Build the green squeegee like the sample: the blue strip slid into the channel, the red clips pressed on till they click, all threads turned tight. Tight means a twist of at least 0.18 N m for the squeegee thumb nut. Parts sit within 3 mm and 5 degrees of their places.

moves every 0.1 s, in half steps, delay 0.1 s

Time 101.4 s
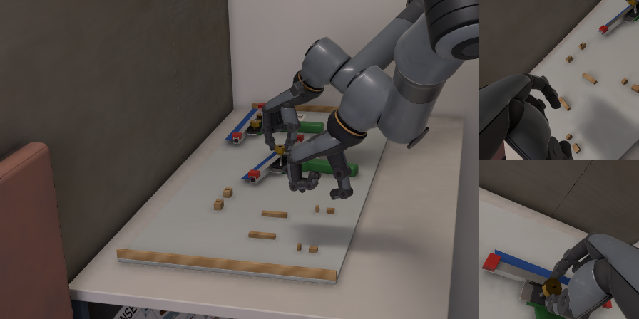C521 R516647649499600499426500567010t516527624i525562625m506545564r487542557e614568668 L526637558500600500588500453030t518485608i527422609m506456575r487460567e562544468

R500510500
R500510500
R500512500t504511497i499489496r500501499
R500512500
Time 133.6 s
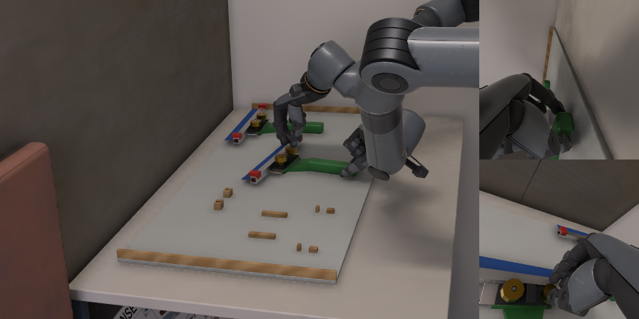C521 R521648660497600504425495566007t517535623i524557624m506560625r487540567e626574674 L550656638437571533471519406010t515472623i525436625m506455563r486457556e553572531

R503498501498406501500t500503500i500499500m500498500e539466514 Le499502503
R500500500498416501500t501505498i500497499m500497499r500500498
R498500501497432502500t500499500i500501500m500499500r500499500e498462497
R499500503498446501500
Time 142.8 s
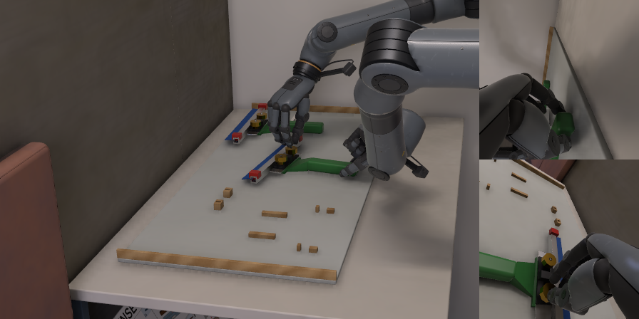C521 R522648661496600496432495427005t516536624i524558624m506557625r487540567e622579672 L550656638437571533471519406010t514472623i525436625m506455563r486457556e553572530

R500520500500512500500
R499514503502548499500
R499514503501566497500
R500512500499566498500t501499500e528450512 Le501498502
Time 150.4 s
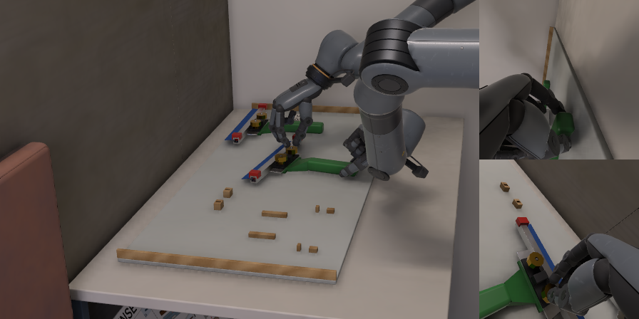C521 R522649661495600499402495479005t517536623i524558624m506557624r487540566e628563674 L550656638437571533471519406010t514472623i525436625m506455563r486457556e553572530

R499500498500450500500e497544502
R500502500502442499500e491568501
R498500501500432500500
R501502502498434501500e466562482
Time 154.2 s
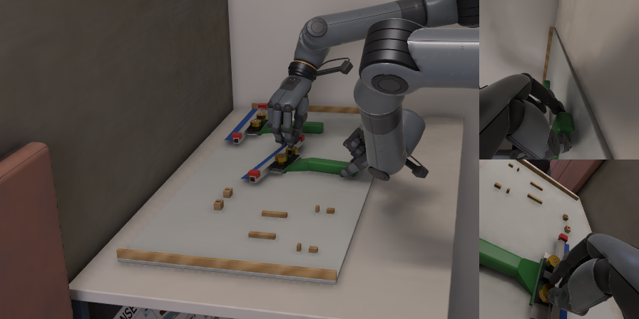C521 R522649661496600497436495423005t517536623i524558624m506557624r487540566e621581671 L550656638437571533471519406010t514472623i525436625m506455563r486457556e553572530

hold
R502512503497502499500
R502522503
R501530502
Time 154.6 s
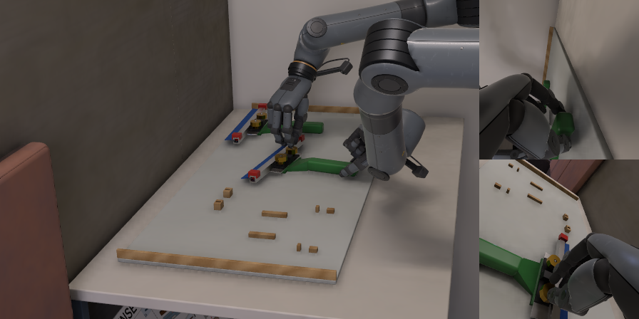C521 R523650661497600495435494424005t517536623i524558624m506557624r487540566e622582671 L550656638437571533471519406010t514472623i525436625m506455563r486457556e553572530

R501536502500504500500
R499540503501530497500e518496509
R499540503499560496500e540474519
R499540503501568497500t500502500e534466518
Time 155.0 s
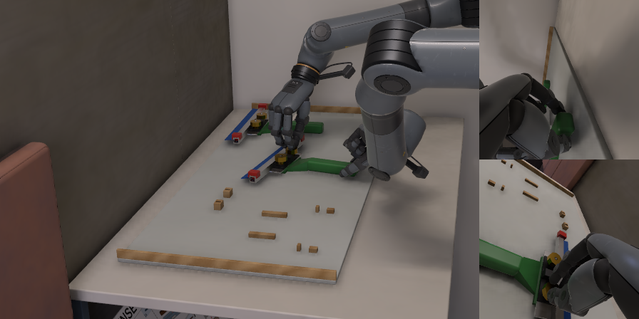C521 R522650661495600496423494436005t517536623i524557624m506557624r487540566e626578674 L550656638437570533472519406010t514472623i525436625m506455563r486457556e553573531

R499540503501558497500t500506498i500498499m500498499r500500498e518464509
R501540504498548497500t500510497i500496499m500496498r500500497e507472503
R501540504498544497500e503478501
R501540502498546497500m500498499r500500497e507504503
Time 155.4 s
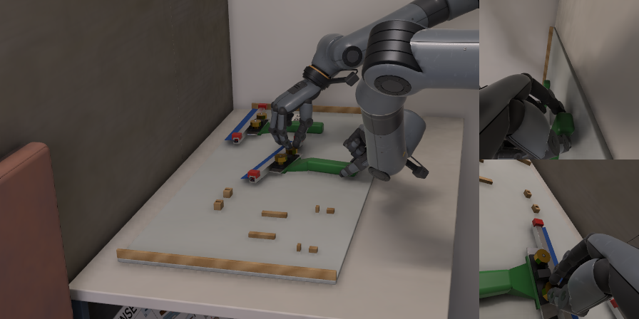C521 R522650661494600499404493473002t517536623i524556624m506554623r487540564e629569675 L550656638437570533472519406010t514472623i525436625m506455563r486457556e553573531

R500540500498552497500r500500497e512534506
R500540500498558497500e509546503 Le499496503
R498540501499562498500r500500497
R498540501499574496500
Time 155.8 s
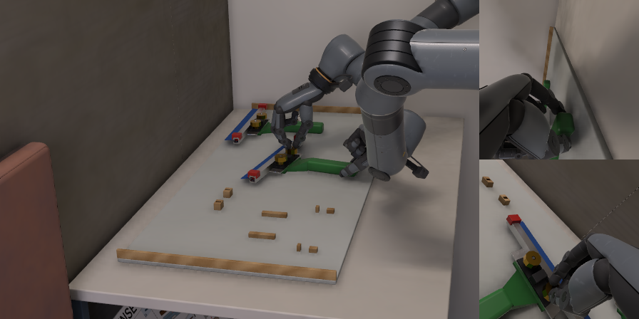C521 R522650661493600500401493513001t515536623i524555623m506553622r487540561e632575676 L550656638437570533472519406010t514472623i525436625m506455563r486457556e553573530

R497540502499590496500
R497542502498600497500r500501498e447544476
R497542502498600497500
R495542503499600496500
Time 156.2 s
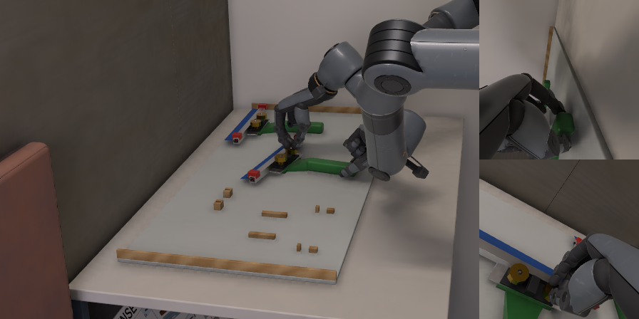C521 R522650660494600503431493572001t514536623i524554623m506553622r487541558e622582672 L550656638437570533472519406010t514472623i525436625m506455563r486457556e553573531

R495542503499602496500r500501498
R496542505499600496500e419542435
R496542505499598496500e420536426
R498542504499572496500
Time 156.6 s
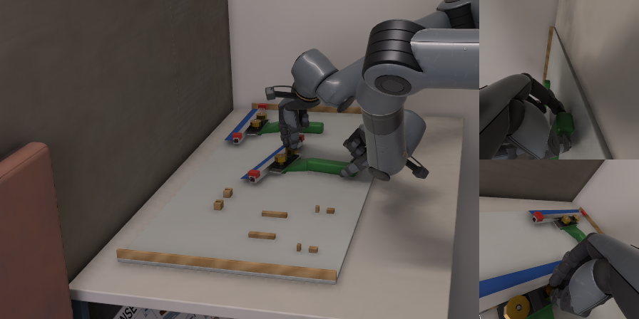C521 R522650661498600506499494600001t513536623i524553623m506553622r487542556e605588659 L550656638437570533472519406010t514472623i525436625m506455563r486457556e553573531

hold
R498542504499506496500
hold
hold
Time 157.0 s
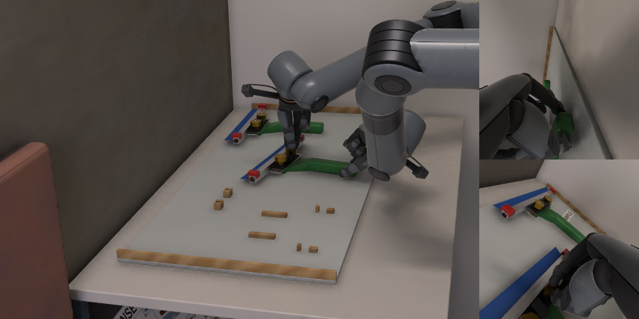C521 R522650661500600506521494598001t512536623i524554623m506553622r487542556e603589656 L550656638437570533472519406010t514472623i525436625m506455563r486457556e553573531

R498528504499488498500t505509498r500501500
R498514504499478498500t505507498i500501500m500501500r500500501
R498498504501478497500t504503500i500503501m500503502r500499505
R498484504501482497500t503499500i500505501m500505502r500498509
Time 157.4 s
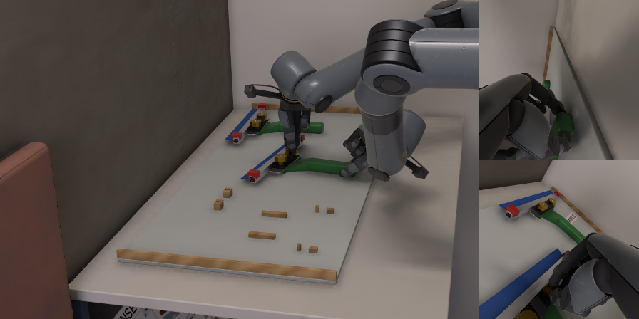C521 R522650660500600506511494599001t514537623i524555623m506554622r486542557e605588659 L550656638437571533471519406010t514472623i525436625m506455563r486457556e553572530

R498482504500488500500t502497501m500505502
Ri500503501r500500506
R500500500r500500503
hold
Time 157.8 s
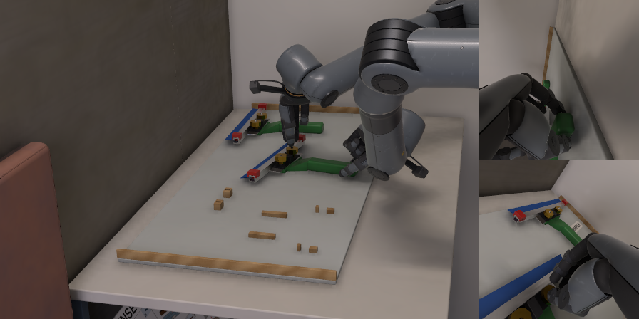C521 R522647661500600506504494600008t517535623i525559625m506559624r487541566e607587660 L550656638437571533471519406010t514472623i525436625m506455563r486457556e553572530

R498502501500496500500t500502500i500498500m500499500
R498502501500474500500t501505499i500498499m500498499r500500499
R501502502500448500500t500502500i500498500m500499500r500499500e538482534
R501500502500428500500
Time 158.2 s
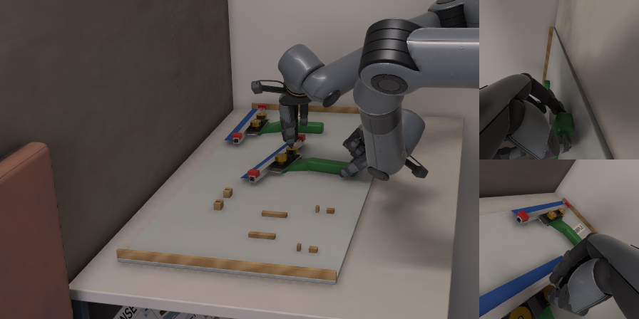C521 R521647661499600506495494600006t517536624i525558625m506558624r487541567e608586662 L550656638438571533471519406010t514472623i525436625m506455563r486457556e553572530

R501500502500416500500
R501502502500412500500t500499500e570472542
R503502501498410501500
R501500502498410501500
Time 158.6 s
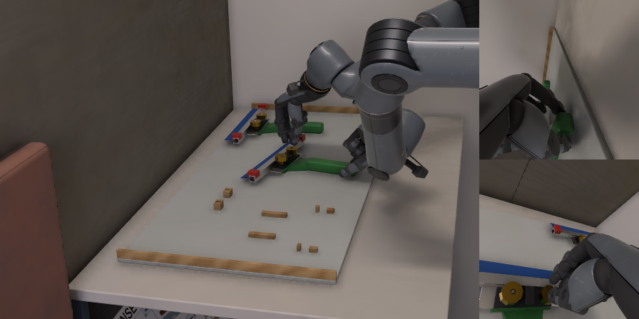C521 R522647661497600505433494574005t517536624i524557625m506558624r487540567e626579673 L550656638438571533471519406010t514472623i525436625m506455563r486457556e553572530

R501500502499410503500
R500502500498410501500e533466513
R500502500498412501500
R498498504498426501500r500501500e495454496
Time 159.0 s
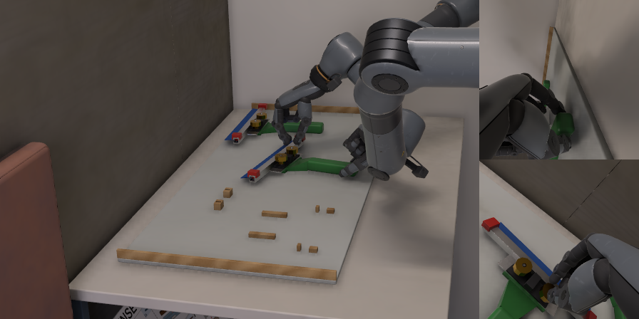C521 R523648661495600502403495522005t517536623i524557625m506558624r487540567e633575676 L550656638437571533471519406010t514472623i525436625m506455563r486457556e553572530

R496498505498442501500
R496498505501448502500
R498502501503446501500
R497500499500442500500e484544499
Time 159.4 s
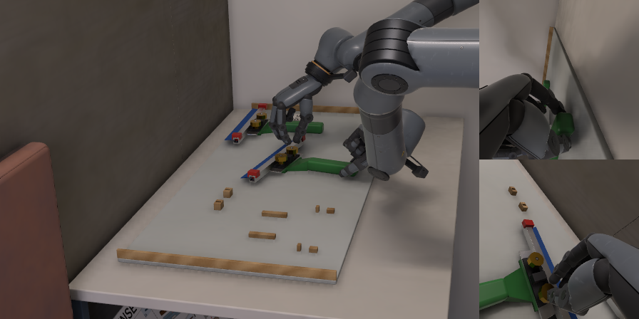C521 R523648661494600499405495469005t517536623i524557625m506558624r487541567e630568675 L550656638437571533471519406010t514472623i525436625m506455563r486457556e553572530

R499500498499440498500
R501502502500442500500e475558488
R500500500498448501500
R503504501500464500500
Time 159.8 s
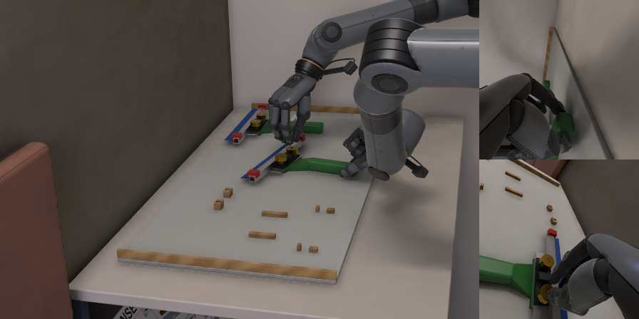C521 R523647661495600497427494432005t517536623i524557625m506558624r487541567e624580673 L550656638438571533471519406010t514472623i525436625m506455563r486457556e553572530

hold
hold
R498502501
hold
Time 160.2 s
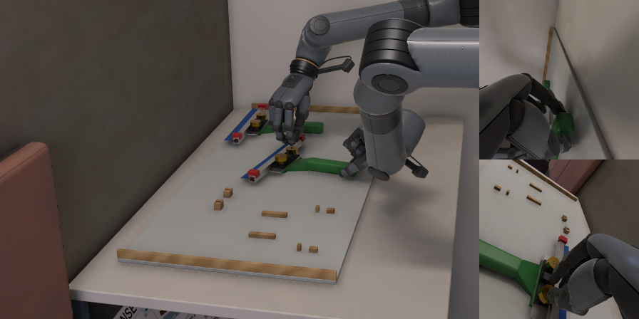C521 R523647661496600496435494424005t517536623i524557625m506558624r487541567e623581672 L550656638437571533471519406010t514472623i525436625m506455563r486457556e553572530

R498512501499500498500
R498524504
R499534506
R499536503
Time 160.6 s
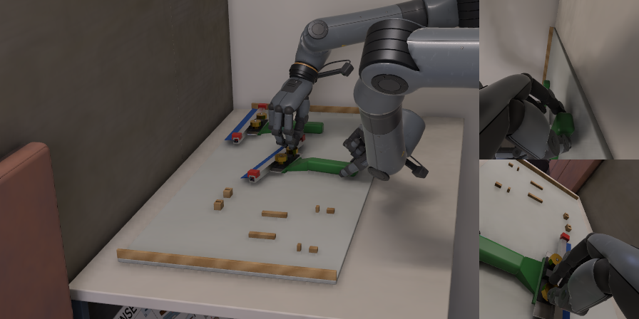C521 R523650661496600495435494424005t517536623i524557625m506558624r487541567e622583671 L550656638437571533471519406010t514472623i525436625m506455563r486457556e553572530

R501538504501520497500i500501500
R501538504502554496500e535480519
R501540504502572496500e536456521
R501540504499564498500i500502501e523460513
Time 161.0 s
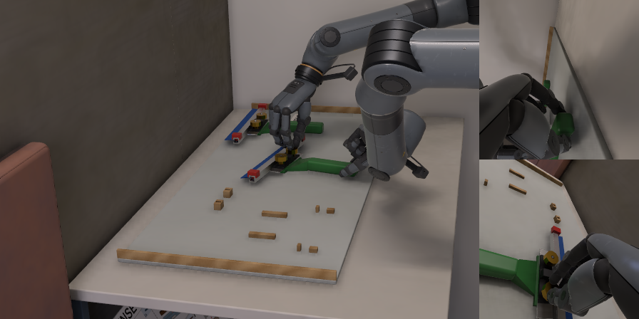C521 R522650661495600498414494449005t517535623i524557624m506557624r487541567e628577674 L550656638437570533472519406010t514472623i525436625m506455563r486457556e553573531

R501540504498554497500t500501500
R502540503498550497500t500505499i500499500m500499500r500500499
R502540503498550497500t500509498i500498499m500497499r500500497
R501540502498554497500t501511497i500497499m500496499
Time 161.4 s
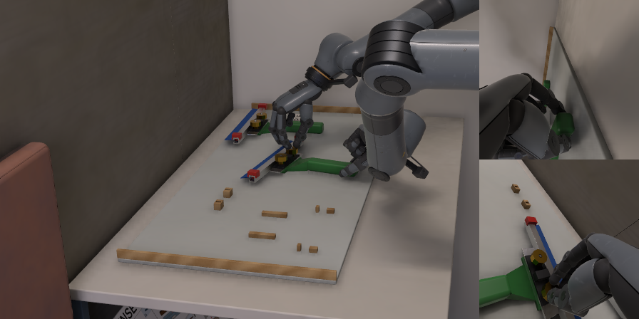C521 R522650661494600500401494486005t516535623i524556624m506557624r487541566e631572676 L550656638437570533471519406010t514472623i525436625m506455563r486457556e553573530

R501540502498560497500r500500497
R499538503498566497500m500498499r500500497
R499540503498578497500t503508498r500500497e482546491
R498540504498592497500t503507498i500499500m500501500r500500497e461544483
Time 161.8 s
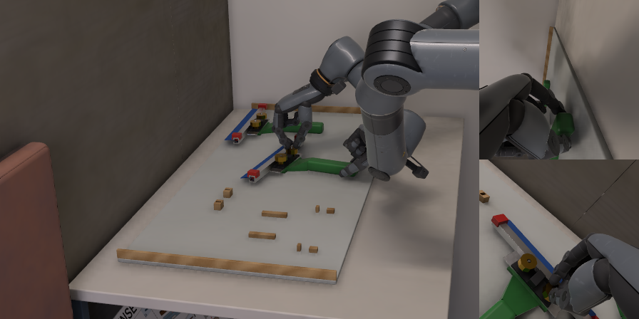C521 R522650661494600502407494536002t515536623i524555624m506553623r487541562e631578675 L550656638437570533472519406010t514472623i525436625m506455563r486457556e553572530

R498540504498600497500t503506499m500502501r500500497e443544474
R498540504499602496500t503505499
R496540505499602496500r500501498
R498540504499602496500i500501500
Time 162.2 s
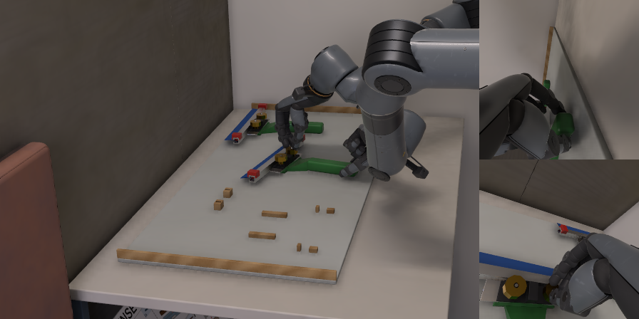C521 R522650661496600505457494590002t513535623i524554623m506554623r487541559e618586669 L550656638437570533472519406010t514472623i525436625m506455563r486457556e553573531

R498540504499602496500t504505499r500501500e420540434
R498540504499596496500i500502501m500501501r500500501e427532429
R499540503501562497500t505507498i500501500
R498540501501524497500t507510498i500500501m500498500r500500499
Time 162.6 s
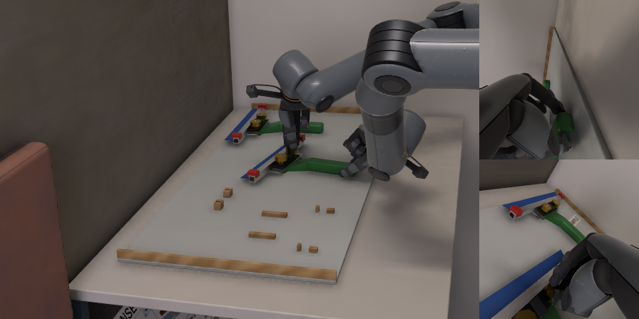C521 R522650661500600506519494598002t510535623i524553623m506556623r487542559e604591656 L550656638437570533472519406010t514472623i525436625m506455563r486457556e553573531

R499540503499506498500r500501498
Rt508510498
R501538502499500498500i500501500
R500528500499490498500t508508498i500502500m500499500r500500501
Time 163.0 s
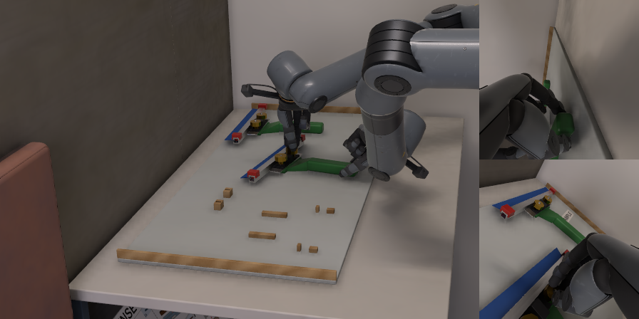C521 R522650661500600506521494598002t510535623i524552623m506555623r486542557e603591656 L550656638437570533472519406010t514472623i525436625m506455563r486457556e553573530

R499516503499480498500t507503500i500505501m500502501r500499505
R499500503499478498500t507499501i500506502m500504502
R499484503499482498500t506498501m500505502r500498507
R498482504500490500500t505498500i500504501r500499505
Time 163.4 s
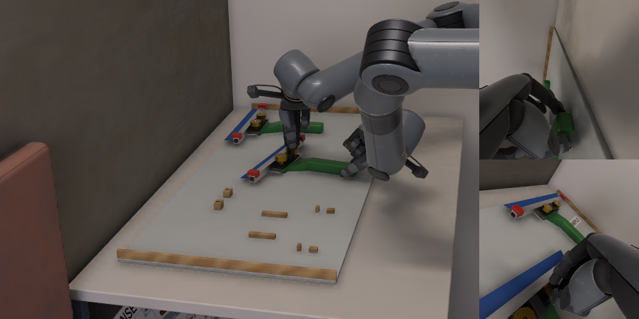C521 R522649661501600506506494600007t516535623i525558624m506558624r487541563e607589660 L550656638438571533471519406010t514472623i525436625m506455563r486457556e553572530

Rt501499500r500499504
hold
hold
R500502500500472500500t499502500i500498500m500498500
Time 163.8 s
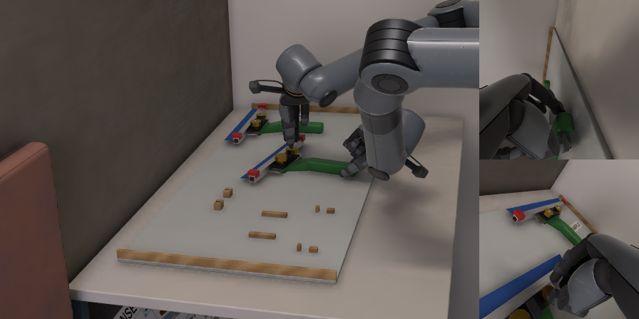C521 R522647661500600506504494600009t517534623i525560625m506560625r487540566e607589660 L550656638438571533471519406010t514472623i525436625m506455563r486457556e553572530

R500500500500444500500t500503499i500499499m500498499e543480538 Lt508471489i498528488
R502500503498426501500t500507498i500497499m500496498r500500498
R501500502498416501500t500501500i500499500m500499500r500500501
R503502501500412500500t500503499i500499500m500498499r500500499e570474542
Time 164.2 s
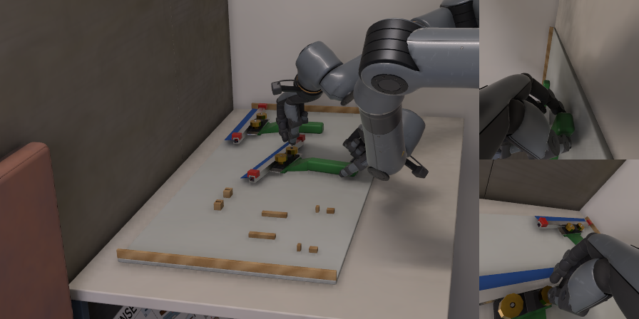C521 R522647661498600505454495588002t517539622i524558624m506556624r487540566e619584669 L550656638437571533471518406010t514472623i525436625m506455563r486457556e553572530

R501502502501410502500t501505498i500497499m500497499r500500497
R501500502499410503500t501508498i500496499r500500497
R503502501498410501500r500500497e551468521
R501500502498408501500r500500497
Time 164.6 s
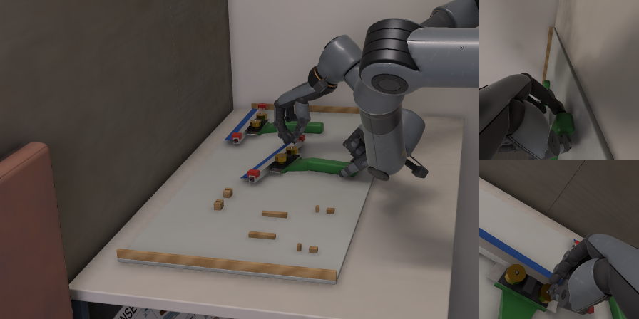C521 R523648661495600503408495538000t518543621i524555624m506554623r487540563e632578676 L550656638437571533471518406010t514472623i525436625m506455563r486457556e553572530

R498500501498410501500t499493502i500502501m500504502r500500504e513456505 Le501502504
R498500504498426501500
R498498504498442501500
R498500504500448500500t500497501
